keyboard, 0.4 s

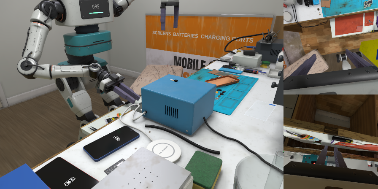R -43 406 827, 78 39 -49, 54 0 84, 28. L 165 139 1262, 0 100 0, -63 0 -77, 128. Camera 449, -1 42 91, 100 3 0

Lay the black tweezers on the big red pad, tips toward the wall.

R> a32 r55 s30 i10 e1 j15
